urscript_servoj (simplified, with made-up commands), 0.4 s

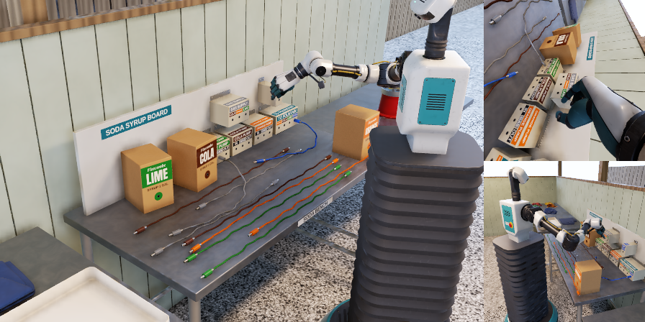R joints 2 66 110 59 -49 -42, 511 -470 281, 48 -41 -78, 65 76 0, 10, tips 15 29 124, 15 65 125, 6 44 74, -10 40 66, -22 39 60. Torso joints 432. Base. Camera 387 1726 1053, 11 -89 -44, -99 -13 1
servoj([0.0408, 1.1590, 1.9141, 1.0371, -0.8517, -0.7368])
rq_move(227)
set_thumb([0.015, 0.029, 0.124])
set_index([0.015, 0.065, 0.125])
set_middle([0.006, 0.044, 0.074])
set_ring([-0.010, 0.040, 0.066])
set_little([-0.022, 0.039, 0.060])
set_torso([0.432])
set_base([0.000, 0.000, 0.0000])

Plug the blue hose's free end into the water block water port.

servoj([0.0270, 1.1761, 1.9134, 1.0468, -0.8315, -0.7314])
rq_move(228)
set_thumb([0.015, 0.028, 0.124])
set_middle([0.006, 0.044, 0.073])
set_ring([-0.010, 0.040, 0.065])
set_little([-0.021, 0.039, 0.060])
set_base([0.035, 0.049, -0.0205])
